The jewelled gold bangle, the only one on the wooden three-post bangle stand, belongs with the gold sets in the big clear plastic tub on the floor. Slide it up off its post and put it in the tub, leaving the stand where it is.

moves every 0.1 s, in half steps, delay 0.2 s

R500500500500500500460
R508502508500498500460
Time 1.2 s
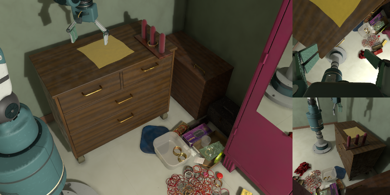C546 R428696543500600500598500481164e380527428

R521502522500496500460
R537504539500494500500
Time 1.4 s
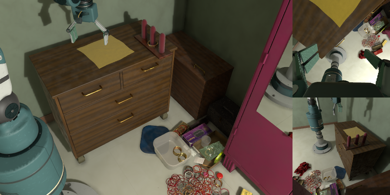C546 R428696543500600500598500481164e380527428

R549506550500490500460
R562510562500486500463
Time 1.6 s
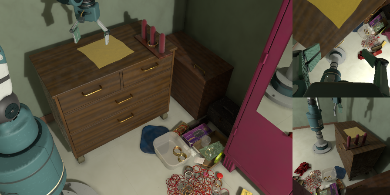C546 R431696547500600500599500483142e381527430

R570510571501482498500
R573510576501478498500
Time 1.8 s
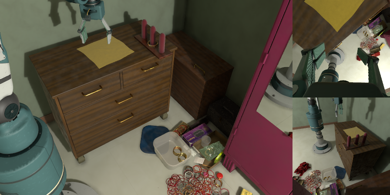C546 R437697553499600500599501487124e384529436

R573510576502476499500
R575510576502476499500
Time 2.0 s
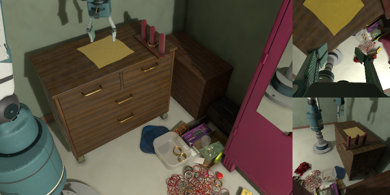C546 R445698561499600499600501495096e389531444

R575510576503474497500
R575512576503472497500
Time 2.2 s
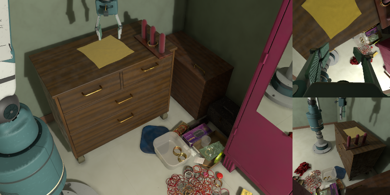C546 R453699569498600499600502504095e394535452

R575510576503472497500
R575510576503474497500
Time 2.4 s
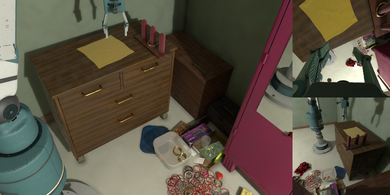C546 R461701578498600499599502515095e399539460

R575510576503474497500
R575512576503474497500
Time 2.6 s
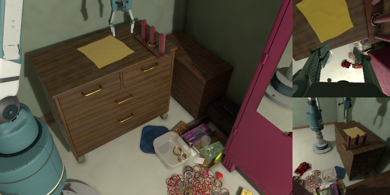C546 R470702586498600499597502525095e404543467

R575510576503476497500
R573510576505478497500
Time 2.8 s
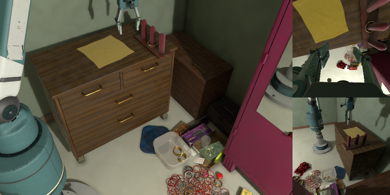C546 R478703595499600498594502535095e410548474

R575510576505478497500
R575510576503480497500
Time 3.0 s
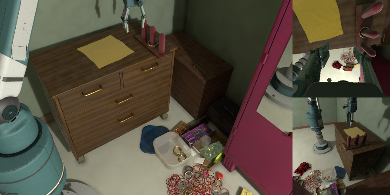C546 R486704603499600498590502543095e415554481

R572512578503484497500
R566510572505490497500
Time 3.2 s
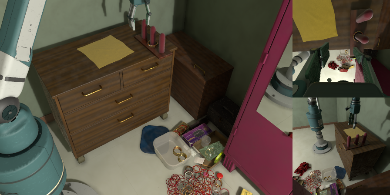C546 R495705611498600498586502551095e420561488

R559508559
R546506545
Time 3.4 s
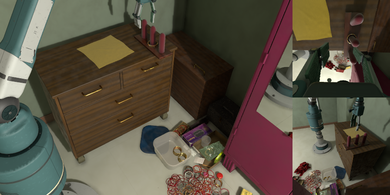C546 R502706620498600498583503555095e425569494

R532506534
R518502519
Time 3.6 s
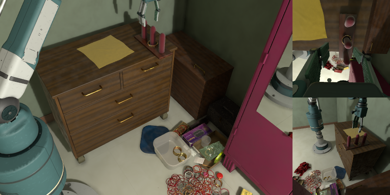C546 R509707626498600498583503556095e429575499

hold
hold
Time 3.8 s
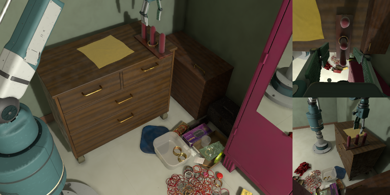C546 R512708629498600499583502556095e431579502

hold
R500502500
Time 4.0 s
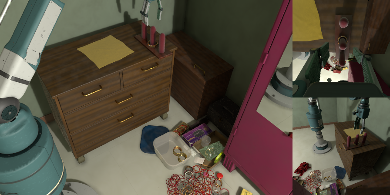C546 R512707629499600499583501556095e432580502

R502516501
R504532501
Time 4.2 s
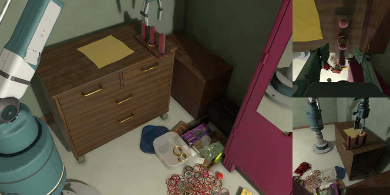C546 R512708629500600500583500556095e431579502

R506552502
R508566500
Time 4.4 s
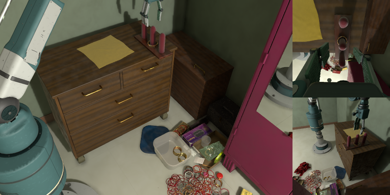C546 R512710629500600500583500556095e432580502

R508578502
R506586502
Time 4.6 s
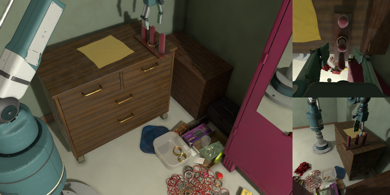C546 R513717629500600500583500556095e433582503

R504590501
R502588499
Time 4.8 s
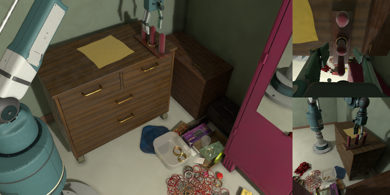C546 R514725630500600500583500556095e435586506

R500572500
R501556502
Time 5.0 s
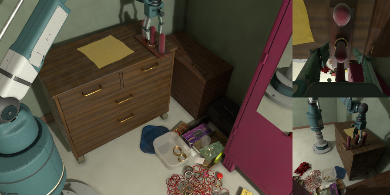C546 R514736630500600500583500556095e436590508

R500538500
R500528500
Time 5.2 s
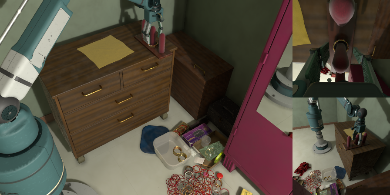C546 R514743630500600500583500556095e438595510

R498518499
R500512500
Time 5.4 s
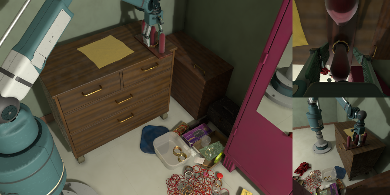C546 R514747630500600500583500556095e439597512

hold
hold
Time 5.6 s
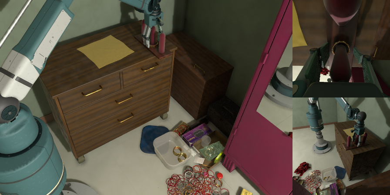C546 R514749630500600500583500556095e439598512

hold
R500500500500502500465
hold
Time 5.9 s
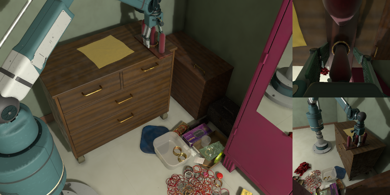C546 R514750630500600500583500556095e439599513

hold
hold
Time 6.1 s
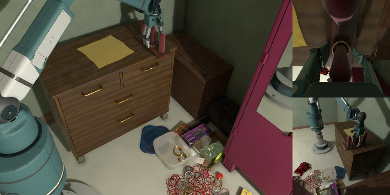C546 R514750630500600500583500555095e439599513

hold
hold
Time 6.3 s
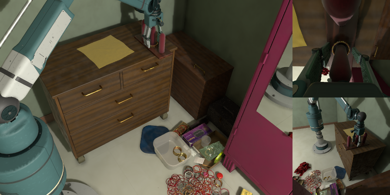C546 R514750630500600500583500555077e439599513

hold
hold
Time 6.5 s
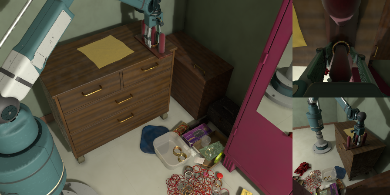C546 R514750630500600500583500555068e439599513

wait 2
R500494500
R500486500
R500472500
R498458499
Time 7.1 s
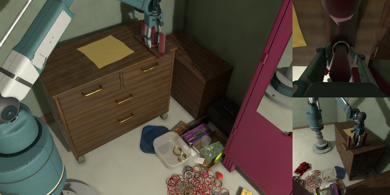C546 R514749630500600500583500555068e439598512

R498440499
R500426500
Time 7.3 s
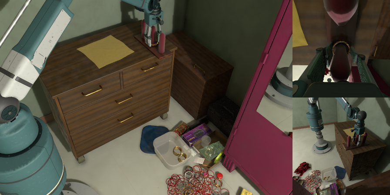C546 R514746630500600500583500555068e439597512

R501418498
R500418500
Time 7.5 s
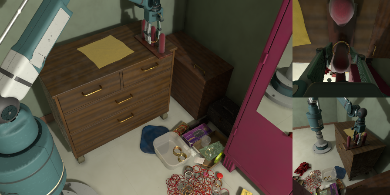C546 R514740630500600500583500555068e438594510

R500418500
R500418500
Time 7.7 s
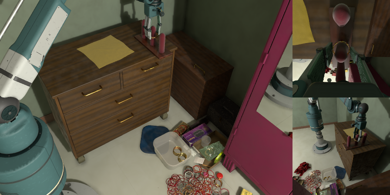C546 R514731630500600500583501555068e436590508

R500426500
R500442500
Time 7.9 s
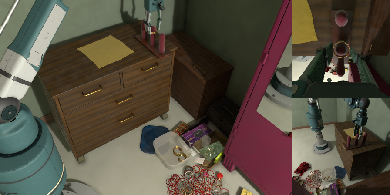C546 R514722630499600500583501555068e435586505

R500464500
hold
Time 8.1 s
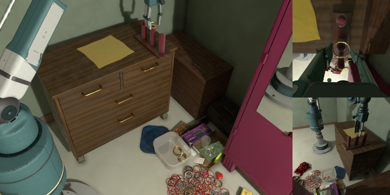C546 R514713630500600500583501555068e433582503

hold
hold
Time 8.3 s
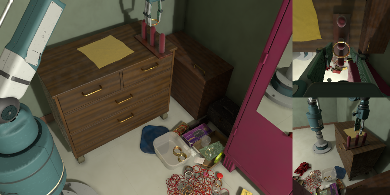C546 R514708630500600500583500555068e433581502

hold
R505498483
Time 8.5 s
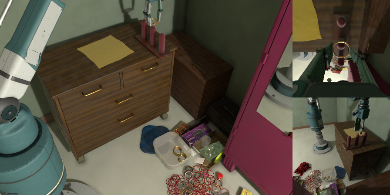C546 R514708630500600500583500555068e433580502

R510498461
R516498440
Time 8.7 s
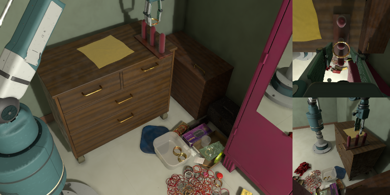C546 R514708630500600500583500555068e433581502

R520500427
R526500412
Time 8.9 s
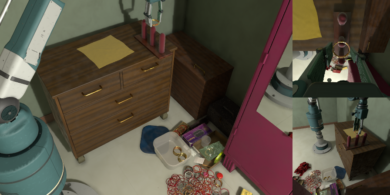C546 R515708625500600500583500555068e433578500

R529502402
R531506399498500499500
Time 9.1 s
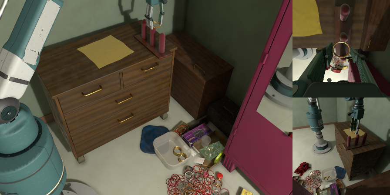C546 R517708617500600501583499555068e433573495

R531514401
R529524402499500498500
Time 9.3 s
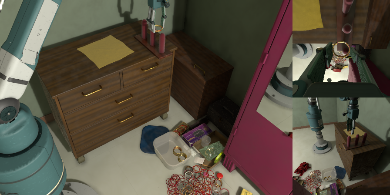C546 R520709607500600502583499555068e433569489

R528532404
R527542408499500498500
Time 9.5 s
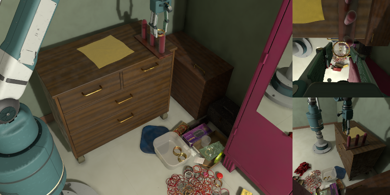C546 R524710596501600503583498555068e434565483

R528552412499500498500
R524560419499500498500
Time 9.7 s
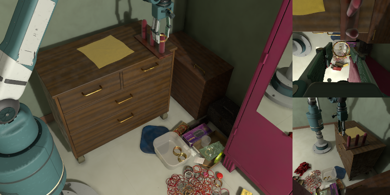C546 R527714585502600503583497555068e434562478

R524568426499500498500
R520576433499500496500
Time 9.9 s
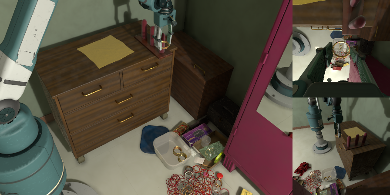C546 R529720575503600504583495555068e436560475

R519582437
R517588445499500498500
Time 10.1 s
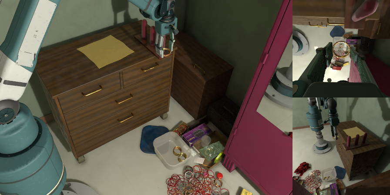C546 R532727567504600505583494555068e439561473

R515592450499500498500
R513594458499500496500
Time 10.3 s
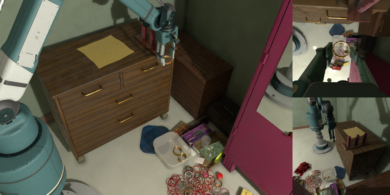C546 R534736560506600506583492555068e442563473

R512594462501500496500
R511596466501500498500
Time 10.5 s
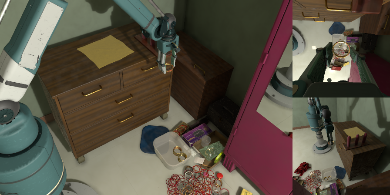C546 R536747554507600507583491555068e447567474

R508598469501500498500
R507600475
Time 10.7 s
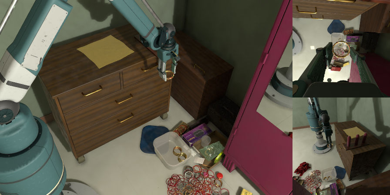C546 R537758550509599508582488555068e451571475

R506600477501502498500
R506600479
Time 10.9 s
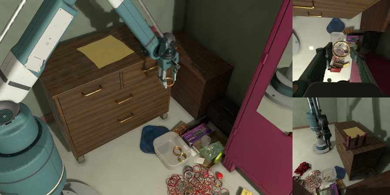C546 R538769546510599509582487555068e457577477

R505600483501500498500
R504602486
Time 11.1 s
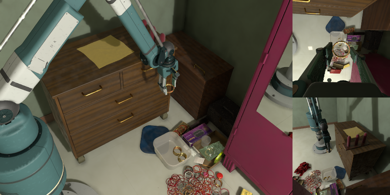C546 R539780544511599509582486555068e462584480

R503602488498500499500
R503602488500500500500
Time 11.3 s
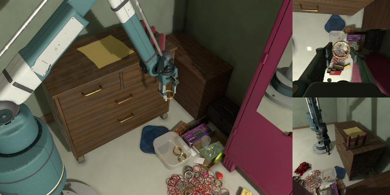C546 R539792542512599510582484555068e467592483

R503602490500500500500
R502602494
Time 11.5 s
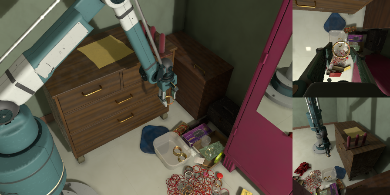C546 R540803540513599510582483555068e471601486

R501602496
R501602496
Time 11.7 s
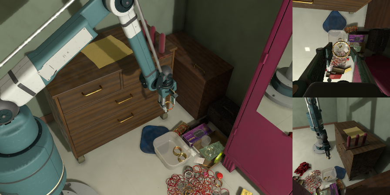C546 R540815539513598511582483555068e476611488

R501602496
R501602498
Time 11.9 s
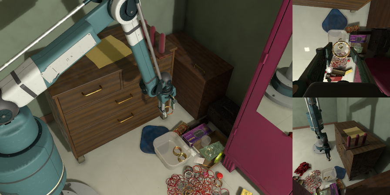C546 R540827539513598511582483555068e479621491

R500600500
R500590500
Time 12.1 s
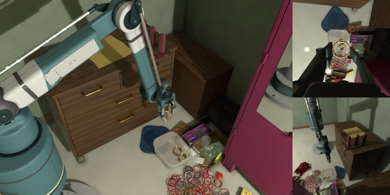C546 R540839538513599511582483555068e482632493

R500576500
R500558500
